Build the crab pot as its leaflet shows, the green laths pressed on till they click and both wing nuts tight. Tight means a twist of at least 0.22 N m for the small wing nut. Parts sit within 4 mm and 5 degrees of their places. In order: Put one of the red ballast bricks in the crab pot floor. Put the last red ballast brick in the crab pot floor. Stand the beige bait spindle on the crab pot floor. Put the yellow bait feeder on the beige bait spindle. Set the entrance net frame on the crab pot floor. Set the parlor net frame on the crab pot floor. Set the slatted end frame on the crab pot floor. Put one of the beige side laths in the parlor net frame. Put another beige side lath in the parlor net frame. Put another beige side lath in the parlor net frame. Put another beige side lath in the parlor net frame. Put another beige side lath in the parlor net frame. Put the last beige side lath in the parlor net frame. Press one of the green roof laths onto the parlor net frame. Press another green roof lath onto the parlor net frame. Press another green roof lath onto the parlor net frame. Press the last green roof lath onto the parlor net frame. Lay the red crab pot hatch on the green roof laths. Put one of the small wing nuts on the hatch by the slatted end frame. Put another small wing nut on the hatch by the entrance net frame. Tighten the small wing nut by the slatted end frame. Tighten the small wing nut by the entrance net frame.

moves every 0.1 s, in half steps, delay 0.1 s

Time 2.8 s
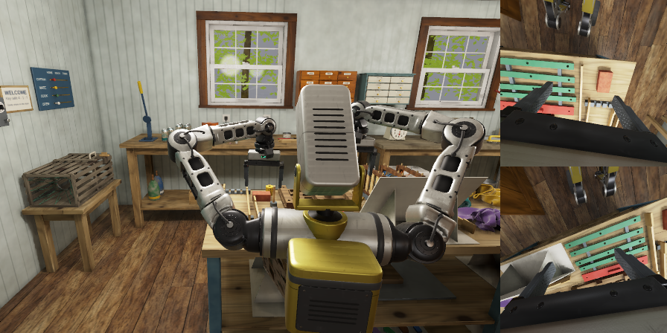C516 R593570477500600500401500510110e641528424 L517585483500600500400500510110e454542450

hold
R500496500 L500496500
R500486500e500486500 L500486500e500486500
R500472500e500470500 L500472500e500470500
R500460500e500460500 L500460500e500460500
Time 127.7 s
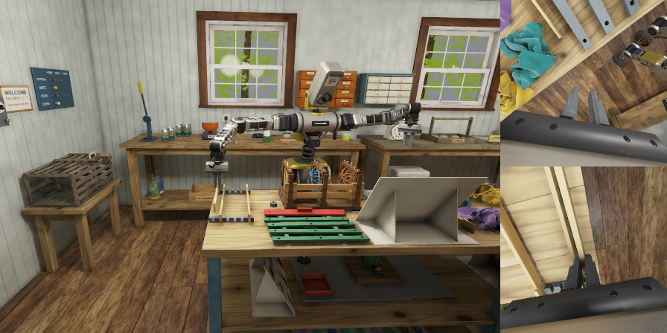C516 R465620578500600500400500492008e486552646 L732578638500600500431500572019e737545706

R583422486500470500500
R591434486500466500500
R596442487501464499500
R600448485501464499500
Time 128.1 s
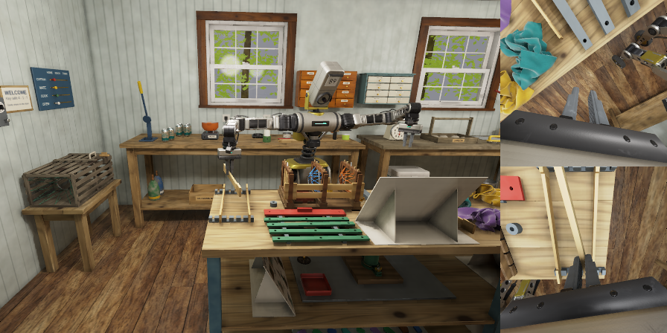C516 R482602575499600500404499471008e486550647 L733578638500600500431500572019e737545706

R600454485501464499500
R601460484501462499500e517480467
R602462482500462500500e522478461
R601466484500462500500e524478462
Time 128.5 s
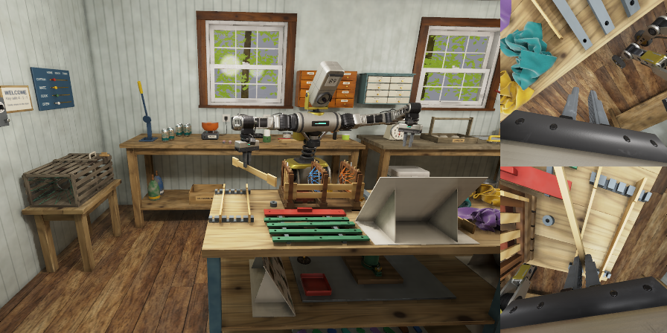C516 R506591571499600500419500442008e490546639 L732578638500600500431500572019e737544707

R603468485501462499500
R604470483500462497500
R604476483499462499500
R604478483500462500500
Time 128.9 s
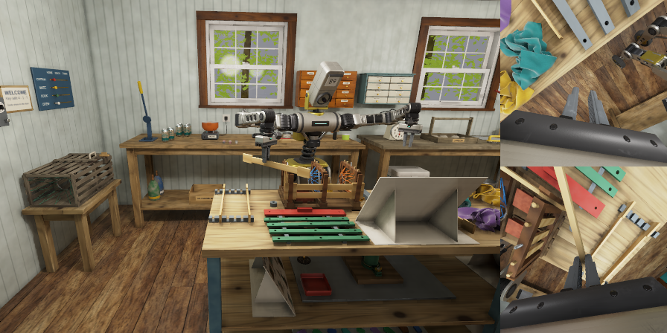C516 R526585568500600500436500423008e495542631 L733578638500600500431500572019e737545706

R604480483500462500500
R607482483500462500500e556476450
R605486485500460500500e561474453
R605488482499460499500
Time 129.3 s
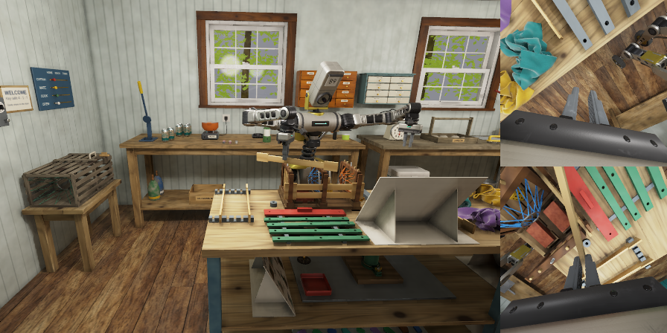C516 R550580564499600500461500408008e506538619 L733578638500600500431500572019e737545706

R604494483499462499500
R600502485501464499500
R593510484500466500500
R570522488499474499500
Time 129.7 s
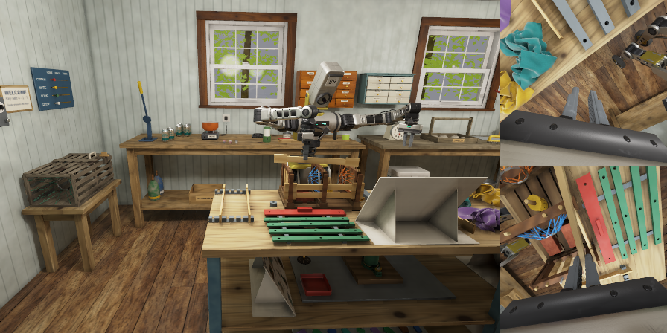C516 R572579560499600500490500400008e521534609 L733578638500600500431500572019e737545706

R544530494499484499500
R518530498
R504524498500498500500
hold
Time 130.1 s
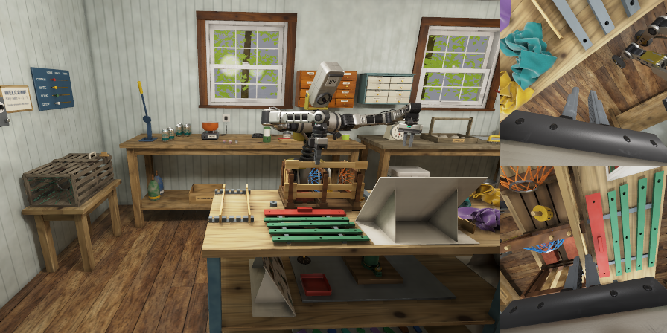C516 R583586558499600500504500400008e529537605 L733578638500600500431500572019e737545706

R499504501
hold
hold
hold
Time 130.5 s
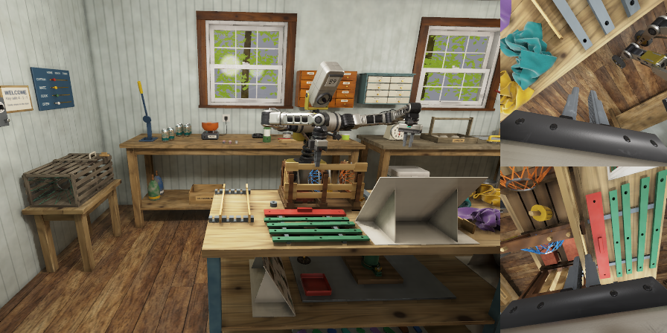C516 R583587558499600500504500400008e529537605 L733578638500600500431500572019e737545706

R499500499
R499502499
R499506499
R500510500
R500510500
R500510500
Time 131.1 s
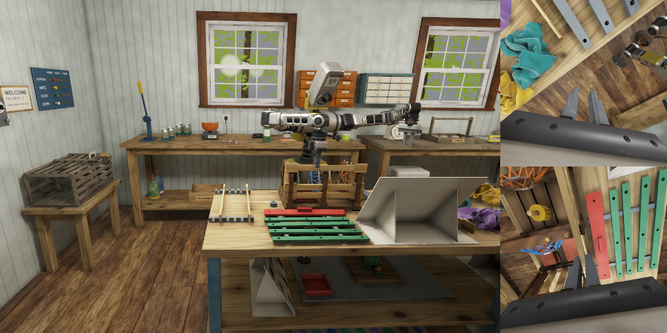C516 R583588558499600500504500400008e529538605 L733578638500600500431500572019e737545706

R500510500
R500510500
R501510501
R500510503
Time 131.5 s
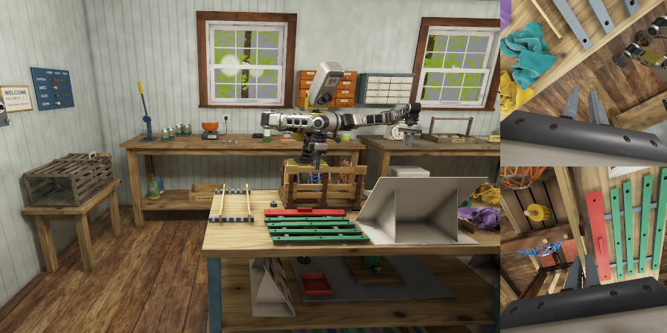C516 R583591558499600500504500400008e529539605 L733578638500600500431500572019e737545706

R499510501
R500510500
R500510500
R500510500
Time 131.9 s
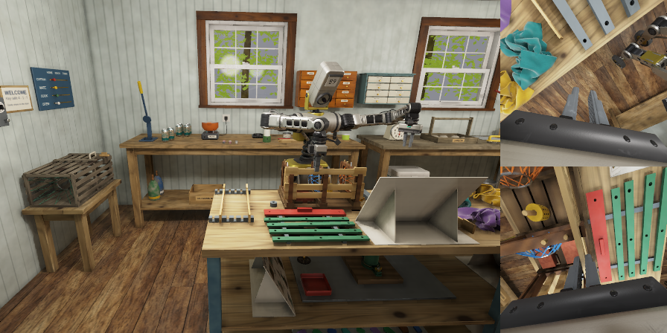C516 R583593558499600500504500400008e529540605 L733578638500600500431500572019e737545706

hold
R500502500
hold
hold
R500512500
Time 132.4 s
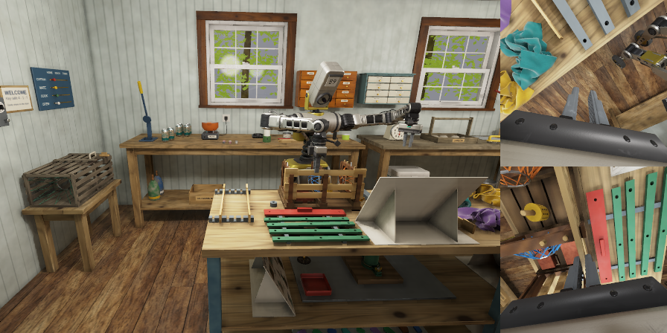C516 R583594558499600500504500400008e528540605 L733578638500600500431500572019e737545706

R500524500
R500530500
R500528500
R500522500
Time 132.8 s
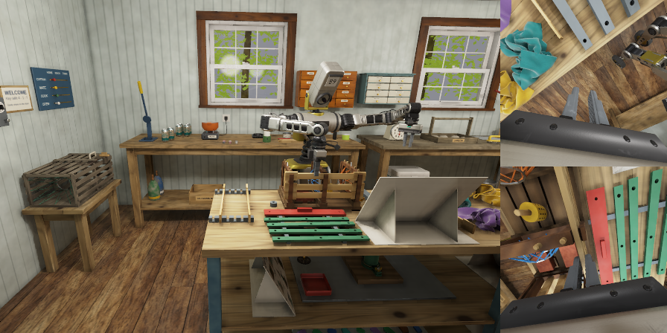C516 R583599558499600500504500400008e528542605 L733578638500600500431500572019e737545706

R500514500500500500511
R500506500
hold
hold
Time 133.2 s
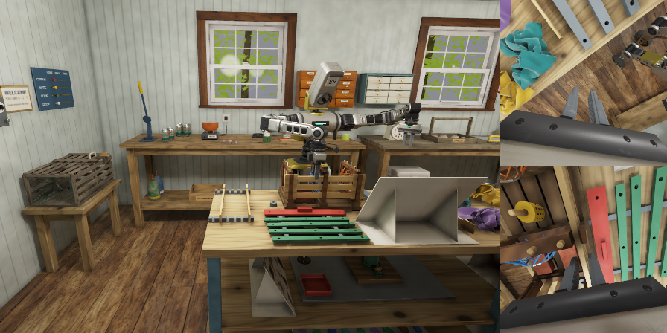C516 R583602558499600500504500400019e528544605 L733578638500600500431500572019e737545706

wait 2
R500482500
R497462503
R483444504499508499500e482472511
R462438506500516500500e470466519
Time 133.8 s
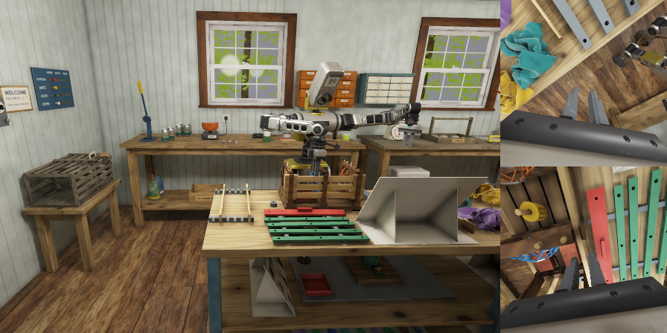C516 R582596559499600500504500400019e528542605 L733578638500600500431500572019e737545706

R433450512501526499500e452476526
R410470516501536499527e431496537
R399486516500540500500e426506543
R396496517500540500500e431506546
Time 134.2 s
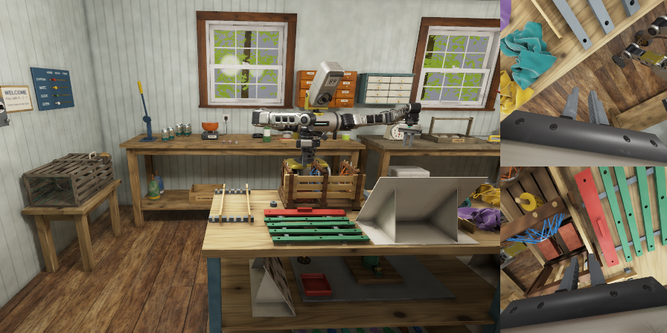C516 R566587562500600500481500402019e517538611 L733578638500600500431500572019e737545706

R398506518500540500500
R398512518501540501500
R398514518501542501500
R399516516500542500500
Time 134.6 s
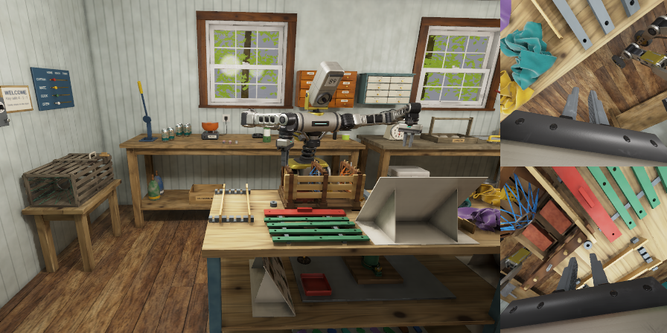C516 R543588566500600500452500412040e503540622 L733578638500600500431500572019e737545706

R399520516500540500500
R399524516500540500500
R399526516500540500500
R399526516501540501500
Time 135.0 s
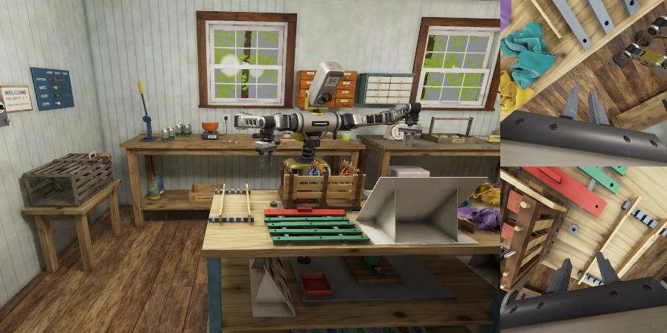C516 R521593570500600500427500432046e493545634 L733578638500600500431500572019e737545706

R400528518501540501500
R400532518499540501500
R400534518499538501500
R402534516500538500500
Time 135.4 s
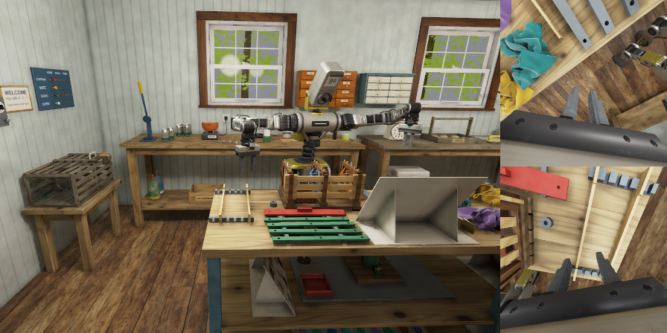C516 R499600574500600500410500457046e487549644 L733578638500600500431500572019e737545706

R403538515500540500500
R406542515500538500500
R416544516500532500500
R433544512499526501500
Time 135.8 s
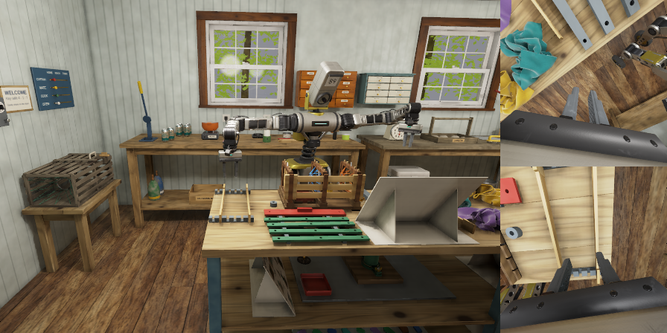C516 R478609578501600500401501485046e485551649 L733578638500600500431500572019e737545706

R459542506500516503500
R485534502
R497520500500502500500
R500506500
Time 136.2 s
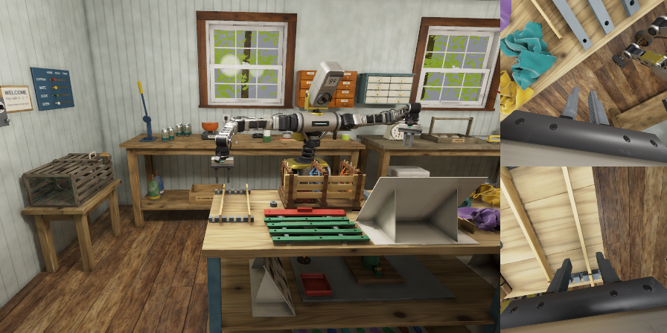C516 R470617579500600500400500495046e485552649 L733578638500600500431500572019e737545706

hold
hold
R501516499499500501476
R501534499
R500548500
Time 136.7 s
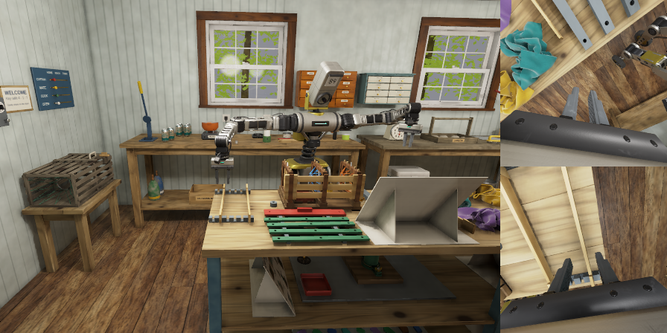C516 R470618579500600500400500496028e485552649 L733578638500600500431500572019e737545706

R500556500
R500554500
R500544500
R499534501
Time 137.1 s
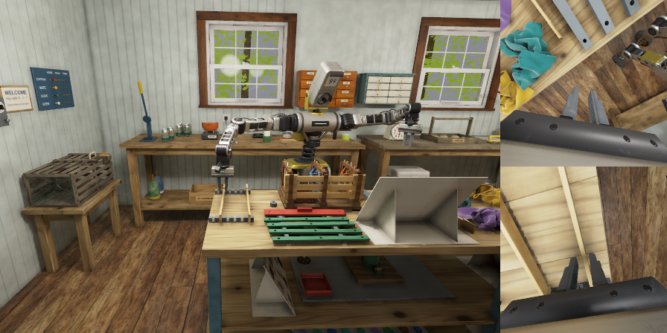C516 R470630579500600500400500496022e486553646 L733578638500600500431500572019e737545706

R500528500e504498487
R501516499
hold
hold
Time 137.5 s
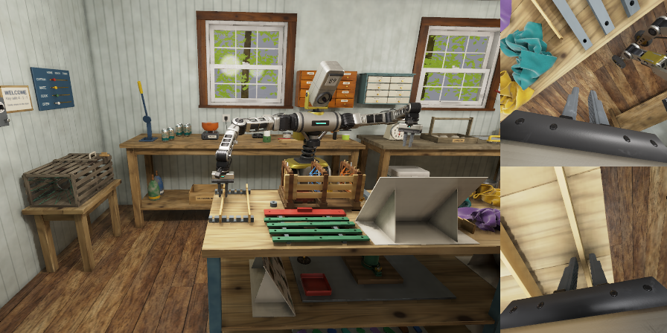C516 R470636579500600500400500496022e487553643 L733578638500600500431500572019e737544707

R499500501500500500478
hold
hold
hold
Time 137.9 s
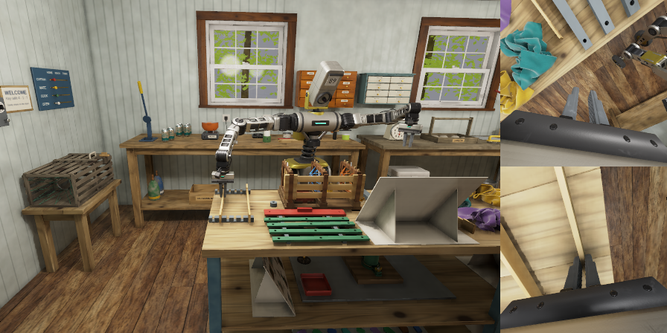C516 R470636579500600500400500496008e487553643 L733578638500600500431500572019e737544707

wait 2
R500482500
R503462500
R511446497500496500500
R524440495500492500500
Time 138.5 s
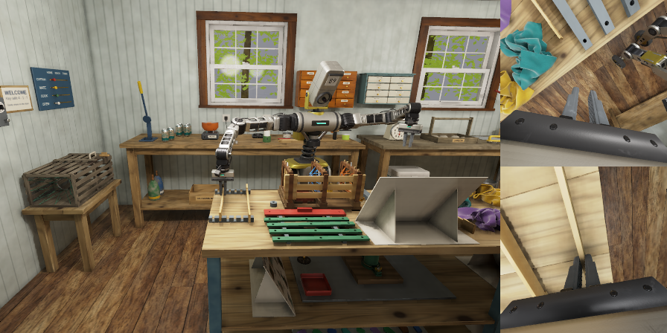C516 R470632579500600500400500496008e487553645 L732578638500600500431500572019e737544707

R549432490500484500500
R576428488500476500500
R590428484500470500500
R597432482501468499500
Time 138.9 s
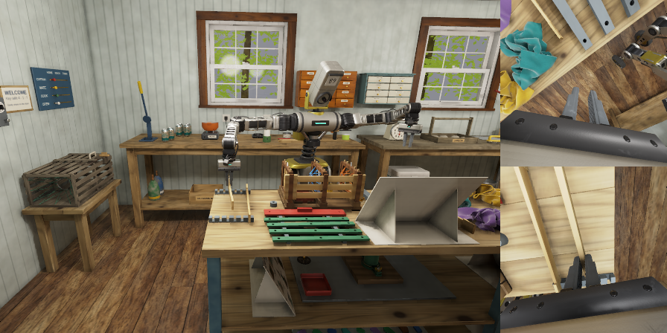C516 R481617577499600500401499484008e485551648 L732578638500600500431500572019e737544707

R601436481501468499500
R602440482500468500500
R605442482500466500500
R605444482501466499500e525476455 Le499500499
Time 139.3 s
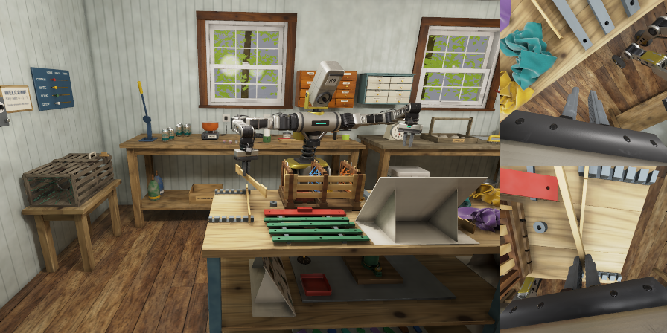C516 R503603573499600500408499460008e487549643 L733578638500600500431500572019e737544707

R604446481500466497500e529468453
R604446481499466499500e533472452
R605450482500466500500e541474446
R607454481501466499500
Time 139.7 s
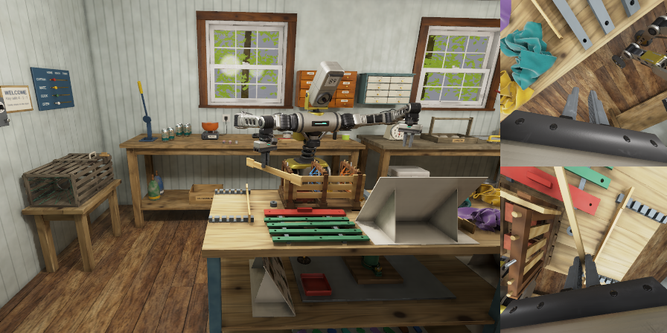C516 R526591568500600499422499437008e493544633 L733578638500600500431500572019e737545706

R608456479501466499500
R607460483500466500500
R598468484499468499500
R584478484499472499500
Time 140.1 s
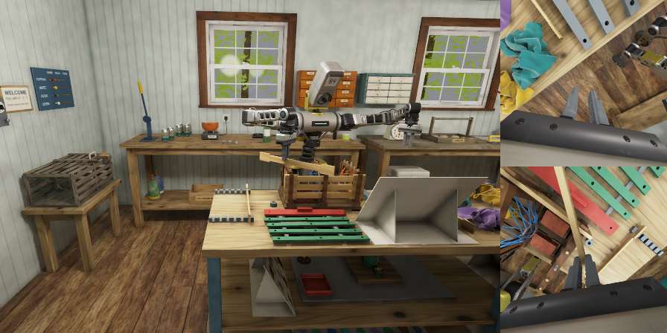C516 R552580564500600500444500417008e509536617 L733578638500600500431500572019e737545706

R559494489499480499500
R535506494500490500500
R515508498500496500500
hold
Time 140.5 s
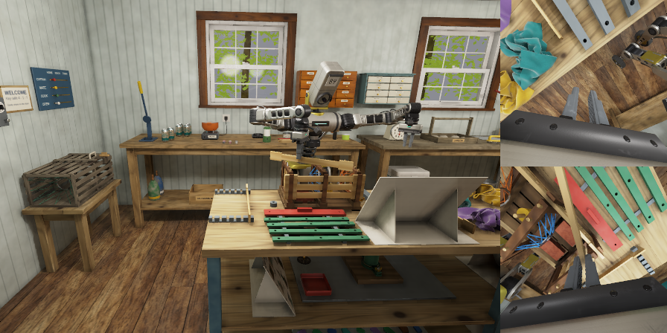C516 R563579562500600500454500411008e514536613 L733578638500600500431500572019e737545706

hold
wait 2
B500500499
B500500492
B500500480
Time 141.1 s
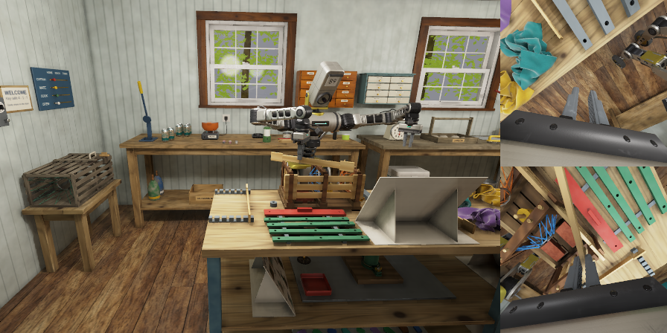C516 R564579562500600500455500411008e515536613 L732578638500600500431500572019e737545706

L499500499 B500500466
R497500500 B500500453
L499500499 B500500443
L499500499 B500500435
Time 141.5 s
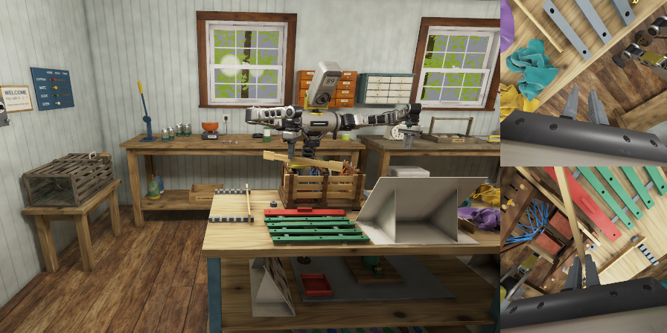C516 R551579566500600500446500416008e507536623 L726579626500600500438500579019e737545694

B500500430
R499500501 B500500429
B500500430
L500498500 B500500433
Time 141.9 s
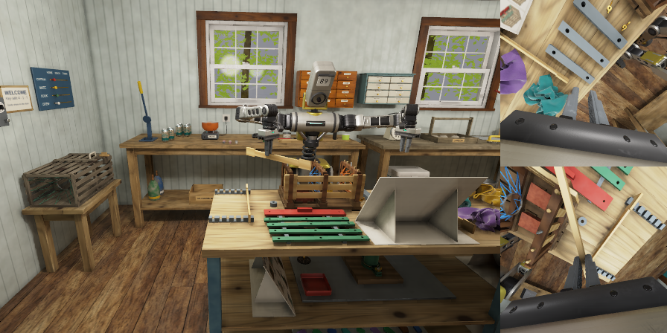C516 R524580581500600500430500429008e493536645 L708579602500600500456500590019e733544666

B500500440
L500500500 B500500450
R501498499 B500500461
B500500474
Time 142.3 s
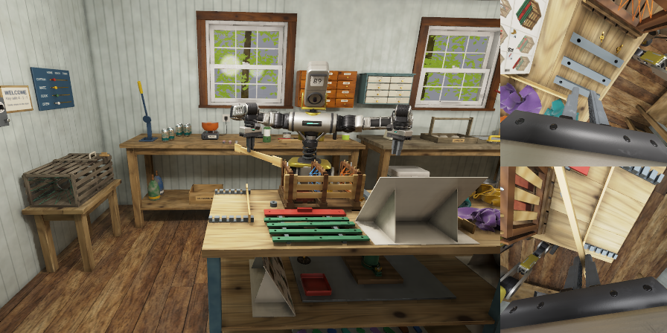C516 R502580600500600500417500444008e484536671 L686578584500600500475500597019e723544640

L501500501 B500500488
R503500497 L504500501
hold
hold
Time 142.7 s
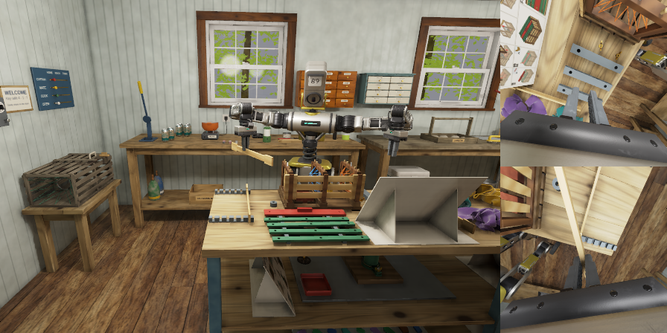C516 R499579603500600500415500447008e483536673 L682578581500600500478500598019e722545637

hold
R510488501500496500500
R524478503500490500500
R548476506500482500500
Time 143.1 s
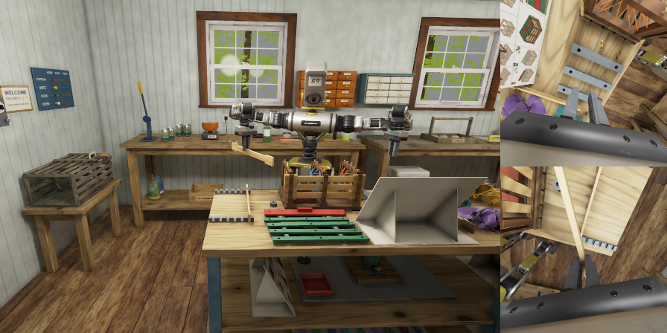C516 R500578603500600500416500445008e484535672 L683578581500600500478500598019e722545638

R571480508500474500500
R588486510500468500500
R600490512500464500500
R603496512501462499500
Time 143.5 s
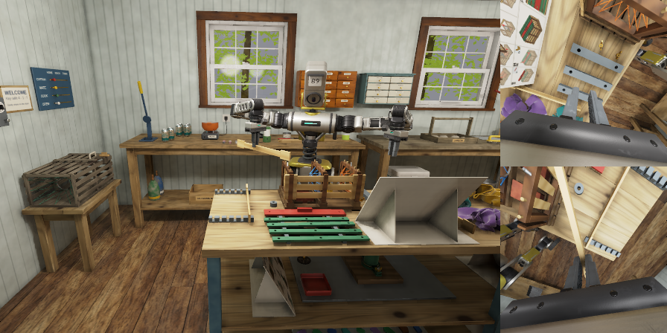C516 R514574605499600500427499431008e486533669 L683578581500600500478500598019e722545638

R604498510500462497500
R605502512500462497500e531486463
R604504513500462500500
R603506512500462500500
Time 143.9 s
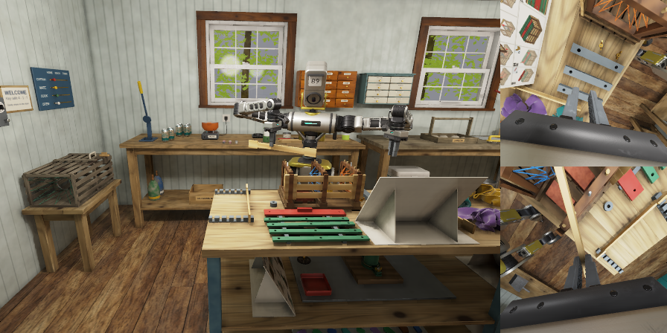C516 R540574607500600500454500411008e494530659 L683578581500600500478500598019e722545638

R604510510500462497500
R603514512501464499500
R603516512500464500500
R598520511499464499500
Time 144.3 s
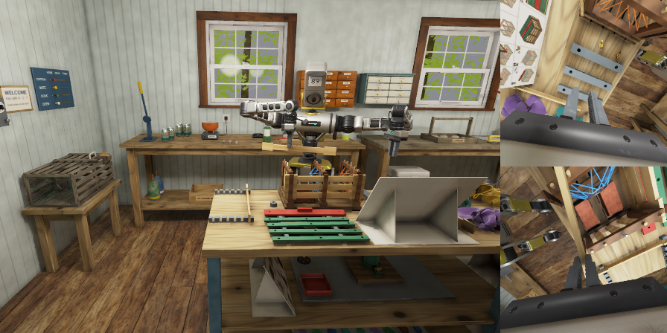C516 R563577610500600500481500402008e505530648 L683578581500600500478500598019e722545638

R585524510500468497500
R561530507501476499500e542506471
R540534504500486500500
R520530502499494499500
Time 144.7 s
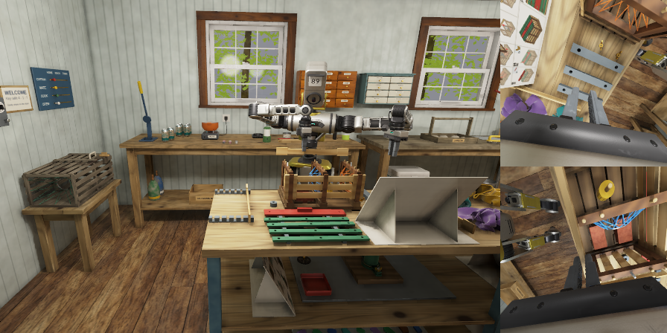C516 R580583611500600500502500400008e515531641 L683578581500600500478500598019e722545638

R504522501
R497512500
hold
hold
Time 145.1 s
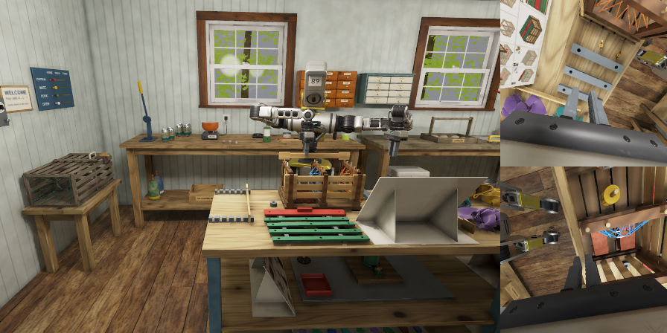C516 R581587612500600500504500400008e515533640 L683578581500600500478500598019e722545638

hold
R500500500
R500500500500498500500
R500504500
R500508500
R500510500
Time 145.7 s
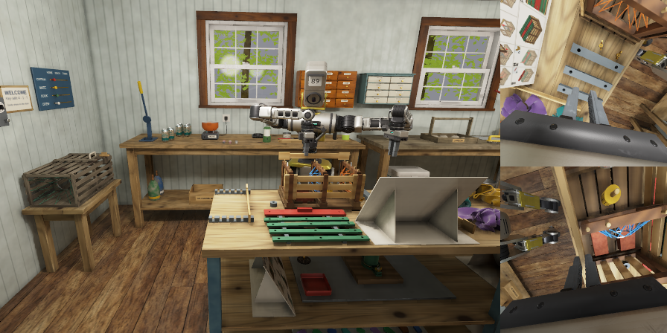C516 R581587612500600500505500400008e515533640 L683578581500600500478500598019e722545638

R500510500
R501510499
R501510499
R500510500
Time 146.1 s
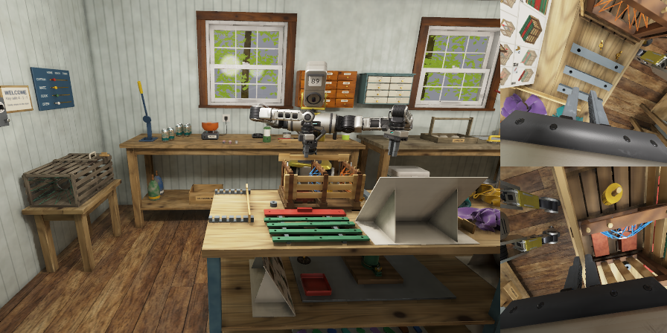C516 R581590612500600500505500400008e514534640 L683578581500600500478500598019e722545638

R500510500
R499510499
R499510499
R500510500
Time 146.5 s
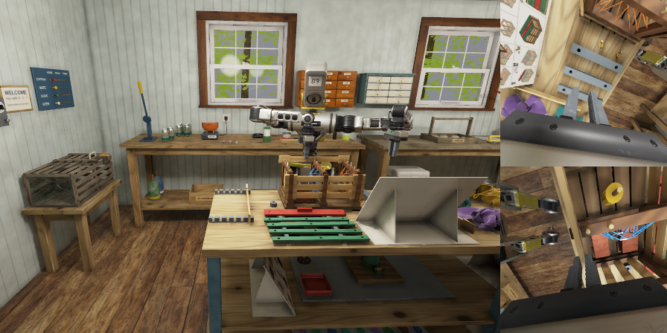C516 R581592611500600500504500400008e514536640 L683578581500600500478500598019e722545638

R501508499
R500506500
hold
hold
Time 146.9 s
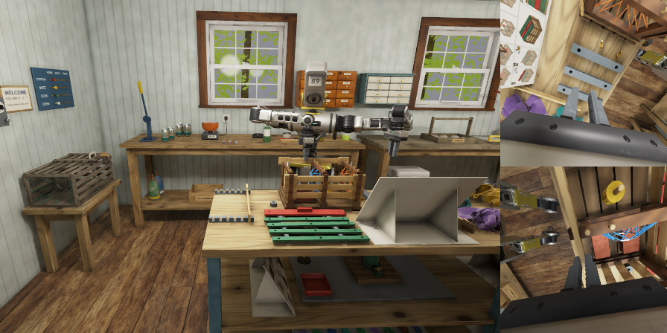C516 R581594611500600500505500400008e514536639 L683578581500600500478500598019e722545638

hold
R500516500
R501536499
R501556499
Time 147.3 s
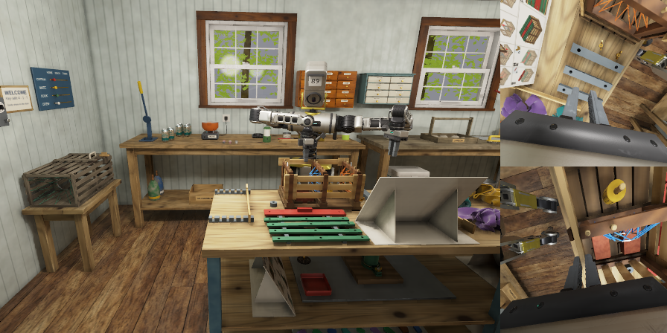C516 R581596611500600500505500400008e514537639 L683578581500600500478500598019e722545638

R500568500
R500574500
R500574500
R500566500
